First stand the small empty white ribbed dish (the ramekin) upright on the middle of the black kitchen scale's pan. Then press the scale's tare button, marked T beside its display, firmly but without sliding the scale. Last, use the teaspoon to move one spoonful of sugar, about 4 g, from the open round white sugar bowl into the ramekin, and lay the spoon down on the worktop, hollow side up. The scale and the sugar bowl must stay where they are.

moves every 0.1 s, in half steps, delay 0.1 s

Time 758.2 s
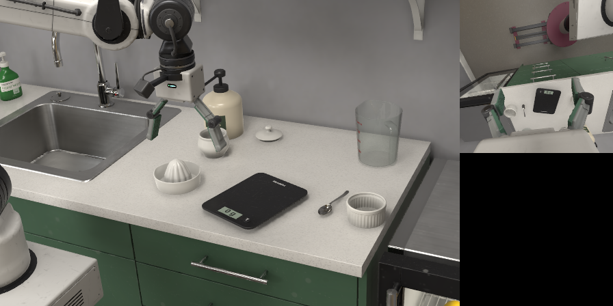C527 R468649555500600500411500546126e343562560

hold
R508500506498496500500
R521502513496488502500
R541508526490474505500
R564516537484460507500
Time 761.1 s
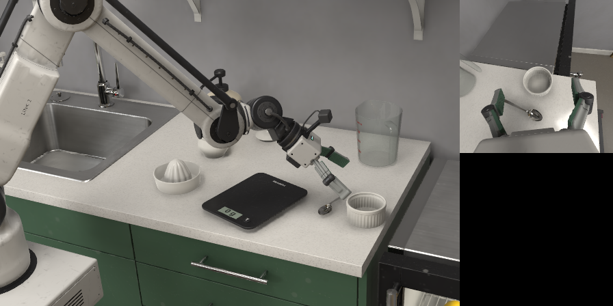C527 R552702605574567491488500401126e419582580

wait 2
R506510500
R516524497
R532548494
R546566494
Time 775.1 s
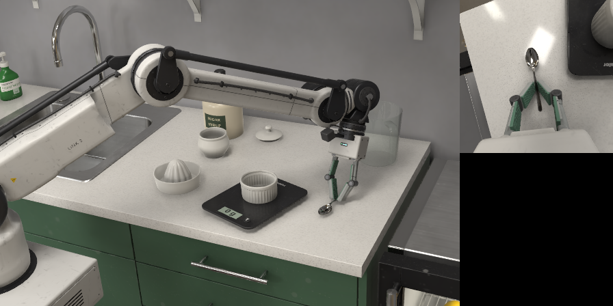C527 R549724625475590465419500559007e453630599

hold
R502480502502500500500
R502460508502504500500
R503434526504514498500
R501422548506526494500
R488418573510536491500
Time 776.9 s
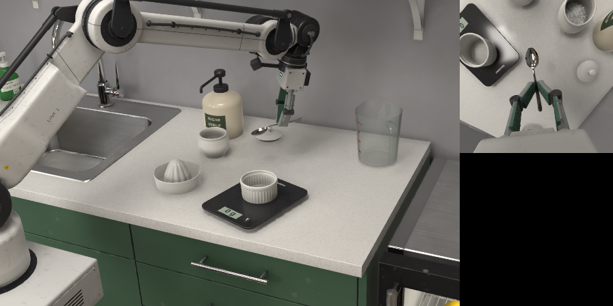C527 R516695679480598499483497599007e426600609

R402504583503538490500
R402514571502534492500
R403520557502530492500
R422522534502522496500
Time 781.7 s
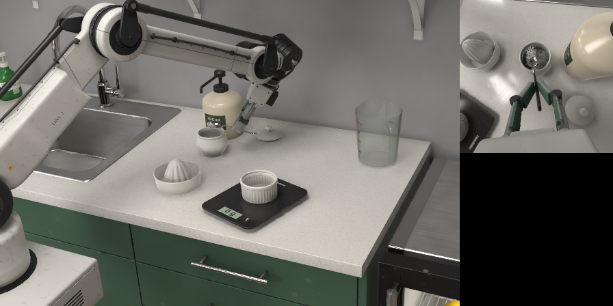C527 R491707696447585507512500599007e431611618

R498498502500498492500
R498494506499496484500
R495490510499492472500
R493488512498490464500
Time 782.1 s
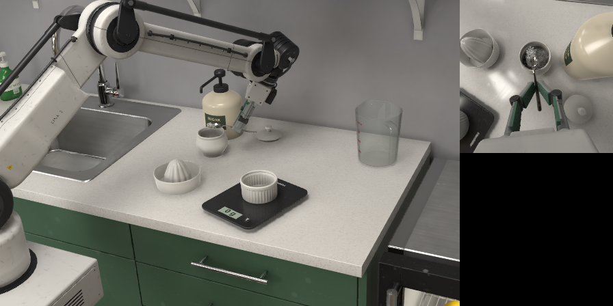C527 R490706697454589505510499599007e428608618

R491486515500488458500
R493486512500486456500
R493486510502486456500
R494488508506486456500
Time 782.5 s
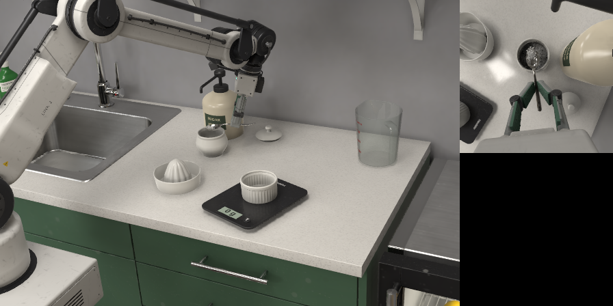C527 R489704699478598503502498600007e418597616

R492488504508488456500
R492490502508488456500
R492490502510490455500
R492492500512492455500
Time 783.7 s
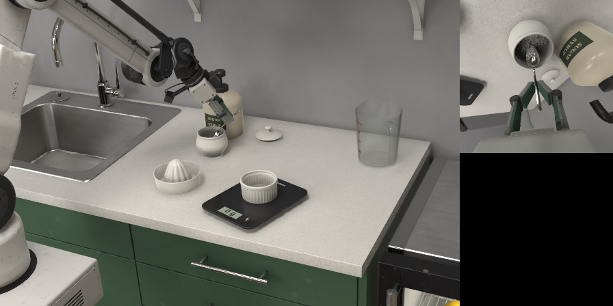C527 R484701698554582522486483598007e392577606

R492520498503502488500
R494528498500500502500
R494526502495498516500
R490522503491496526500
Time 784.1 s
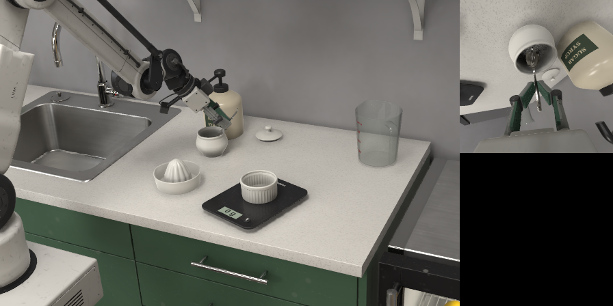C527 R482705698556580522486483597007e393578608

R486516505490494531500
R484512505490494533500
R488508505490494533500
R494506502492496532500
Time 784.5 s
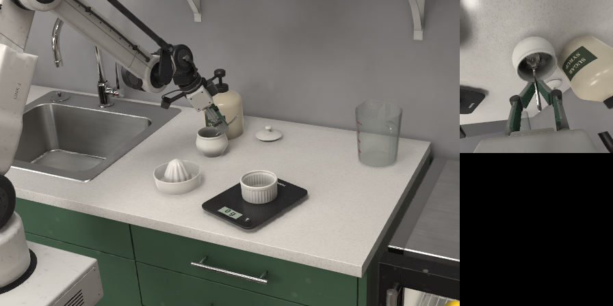C527 R480707698539590518485487598007e395579608

R500504504494496532500
R502502504494496530500
R506502506492496530500
R508502506488496531500
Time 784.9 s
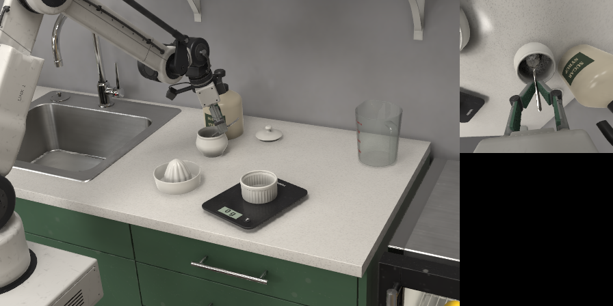C527 R480708699521597514485489598007e400582610

R510502507488496531500
R512502507488498531500
R514500505488500531500
R514502505488500531500
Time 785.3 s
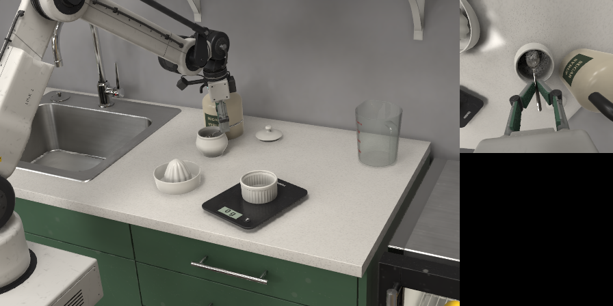C527 R482708700502600507486494599007e407588614

R514502505488502531500
R514502501490504531500
R516502499492508530500
R514504497494510530500
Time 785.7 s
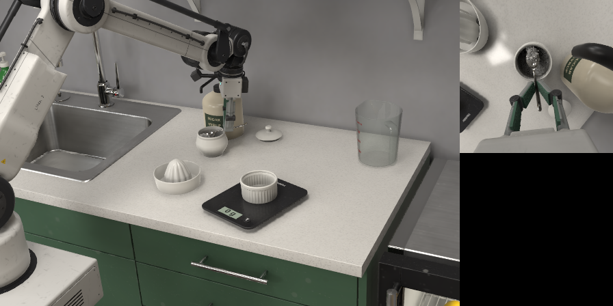C527 R485708701484599500488498599007e415596618

R514502495494512528500
R514502493496514530500
R512502493498514530500
R510502491500516530500
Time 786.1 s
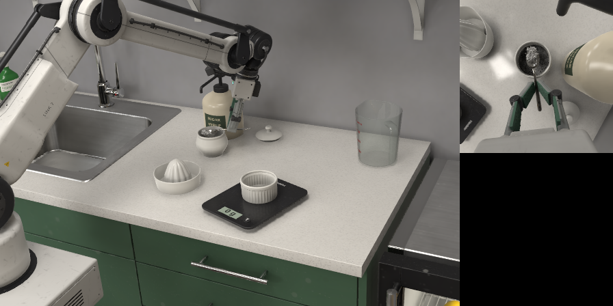C527 R487709700466594499497500600007e422604620

R512498491501516528500
R511494489501518526500
R511490489501516522500
R510490491501514518500
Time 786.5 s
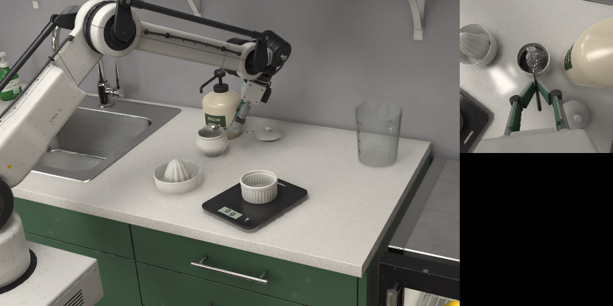C527 R489708698452588504507500600007e428610619

R506492494
hold
hold
hold
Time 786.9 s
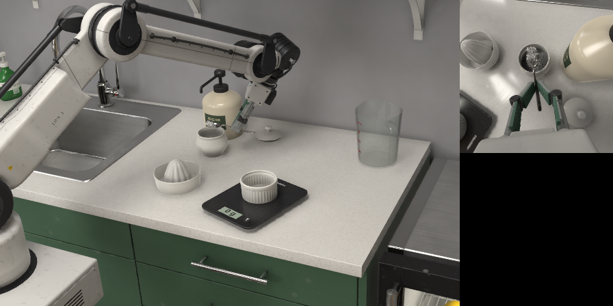C527 R490707697448585506511500599007e430611619

hold
hold
hold
hold
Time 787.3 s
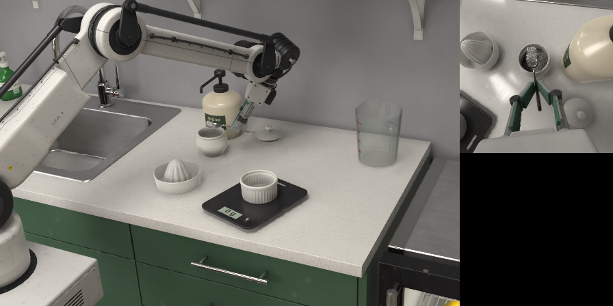C527 R490707697448585505510500599007e430611619

hold
hold
hold
R502490496500504500500
R503482490500508500500
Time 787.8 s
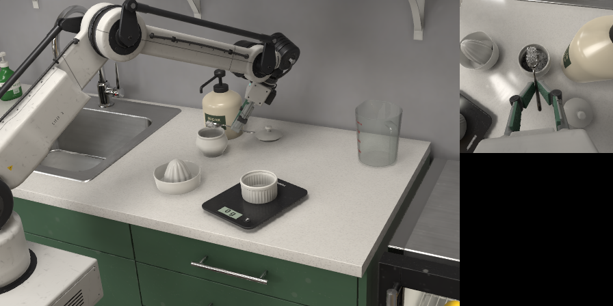C527 R490707697448585505510500599007e430611618

R507474476500514500500
R512472461500518498500
R517472441500522498500
R522474423500522498500
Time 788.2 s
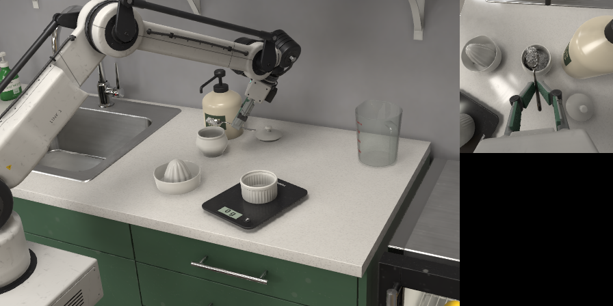C527 R491703693449586510519500598007e429605613

R525478411500524498500
R529484402500524498500
R531486400498524498500
R531490398498522498500
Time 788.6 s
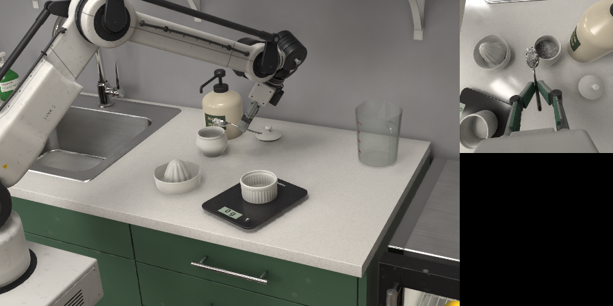C527 R496699677452586517534499594007e427596602

R531494398498522498500
R529496398498522498500
R529498398498522498500
R531500398498522498500
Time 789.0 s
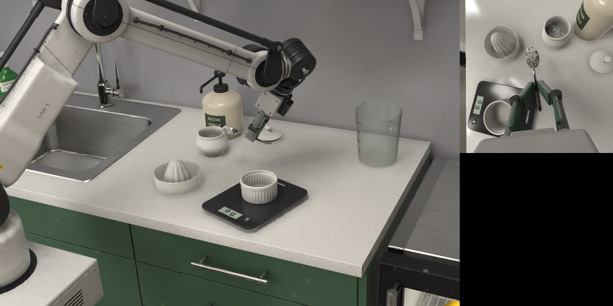C527 R501698659456587523546500589007e426591593

R531504398498522498500
R531508398498522498500
R529510398498522498500
R529512398498522498500
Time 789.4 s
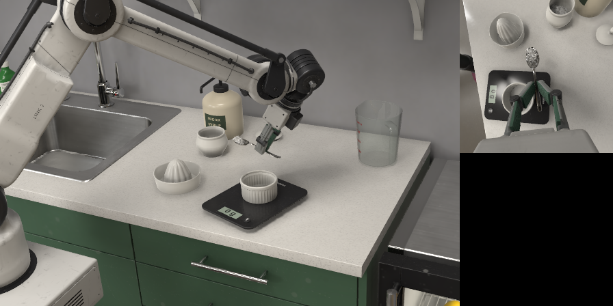C527 R507699641461588528558500581007e427588584

R529516402498520498500
R527518410498520498500
R522524427498518498500
R517524441498514498500
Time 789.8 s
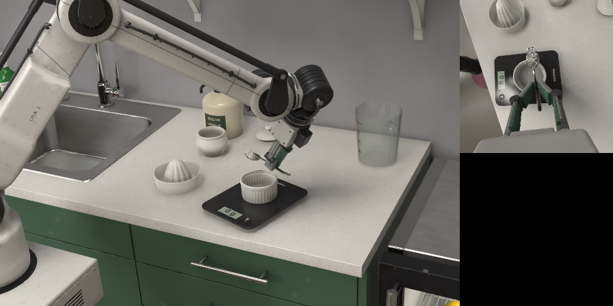C527 R512702624466588532568500573007e428587577

R512524461498508500500
R507522476498504500500
R503516488
hold
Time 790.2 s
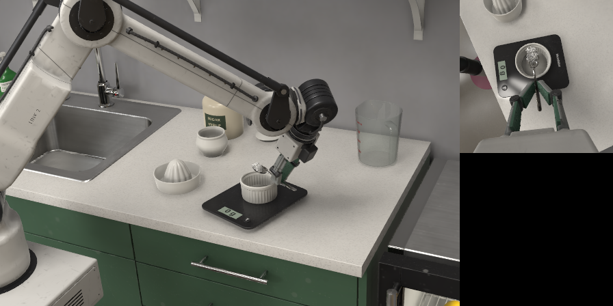C527 R514706617468589533572500569007e429588575

R502504498
hold
R500500500
hold
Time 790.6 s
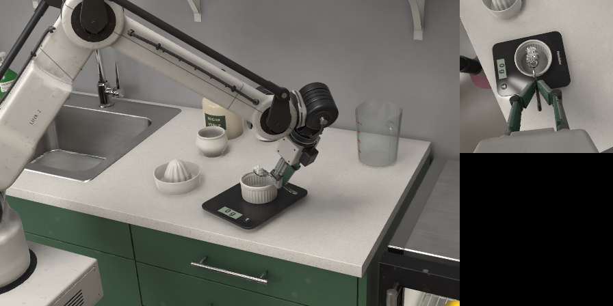C527 R515707617468589533572500569007e430589575

hold
hold
R500498500494500494500
R498496502487500489500
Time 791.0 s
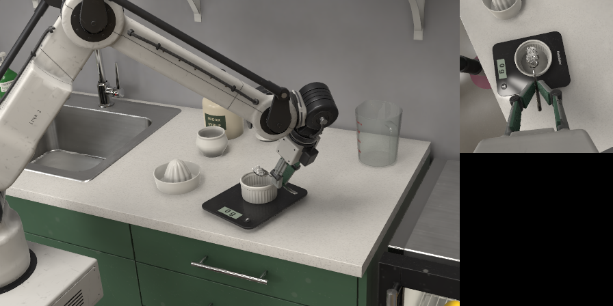C527 R515706617468589533572500569007e429588575

R496492504477500479500
R498490504470500472500
R496488504466500468500
R496486504464500466500
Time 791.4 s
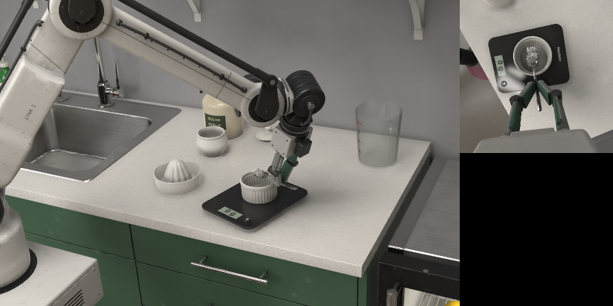C527 R514705617482597518572500569007e422583577

R496486504462500466500
R494486506462500464500
R492484508462500464500
R491484511462500466500
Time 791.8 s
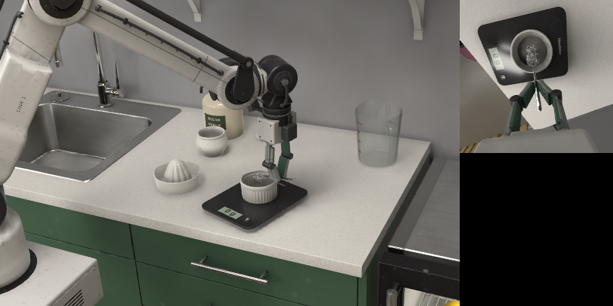C527 R513702618504600495572500569007e412577581

R489484513462500466500
R487484513462500466500
R487482515462500466500
R485482517462500466500
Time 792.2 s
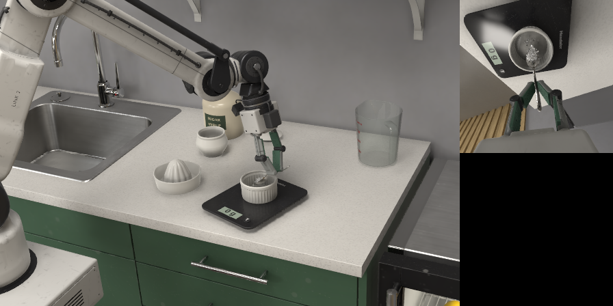C527 R511699620524593473572501569007e405575586

R485482519464500468500
R483482519466500468500
R487484515473500475500
R491490511479500481500
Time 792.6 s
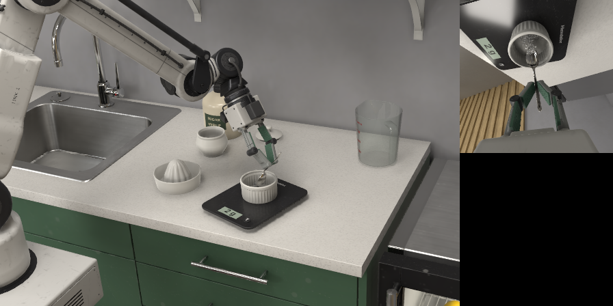C527 R508696624541579456572501569007e402576592

R494494506487502491500
R498498502
hold
R500500500500500500500
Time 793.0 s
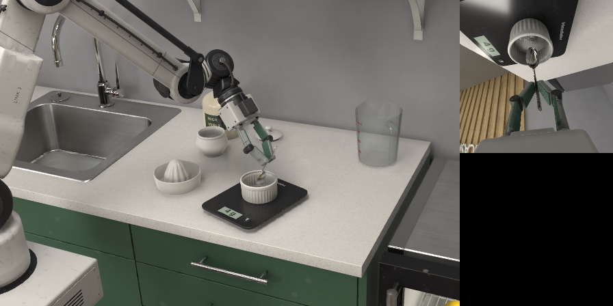C527 R508696624544575451573502568007e402576594

R500500500
hold
hold
R500500498502500502500
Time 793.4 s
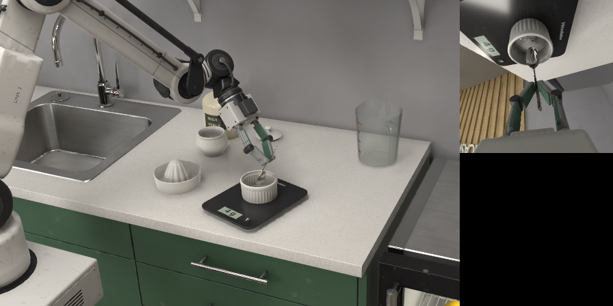C527 R508696624544575451573501568007e402576594

R504494496508500508500
R508486492517500515500
R513476485527500525500
R517470481538500532500
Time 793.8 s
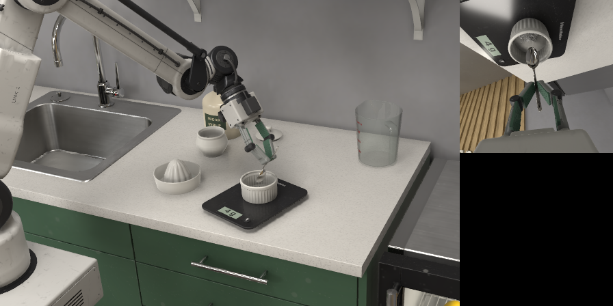C527 R509694623538582457573502568007e401575590

R517464481540504534500
R519464483538510530500
R529470484536524528500
R545484482540538528500
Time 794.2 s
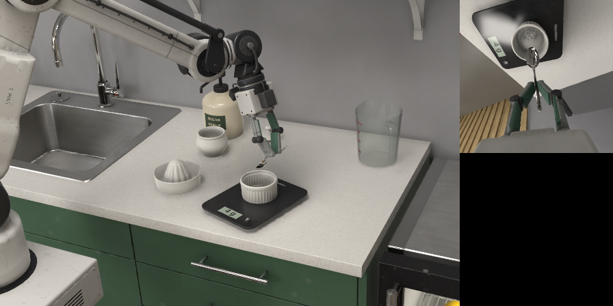C527 R512688620519595477577501564007e402573583

R569508474546550528500
R586534469552558527500
R596556465555558523500
R598572465555556517500
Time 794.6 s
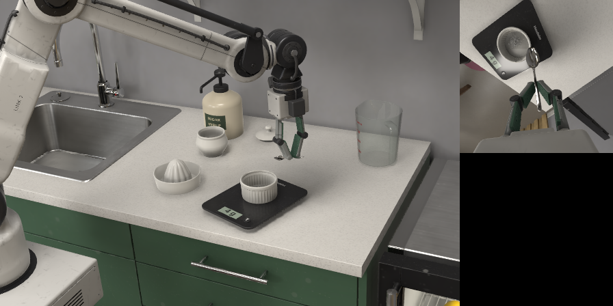C527 R526692615498600503593501536007e417580578

R592584467553552511500
R583592472548550505500
R569598478542542504500
R551598481532532500500
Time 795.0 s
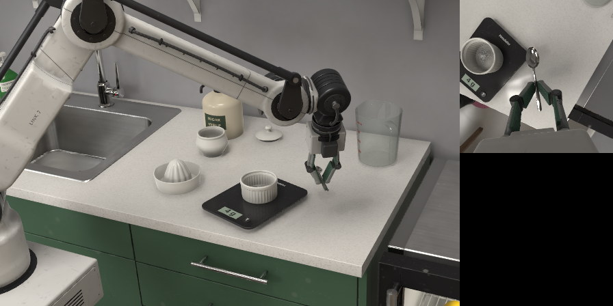C527 R541707610498594534600500506007e433591572

R529588488518518499500
R514574495
R504554500
R500538500500500500500
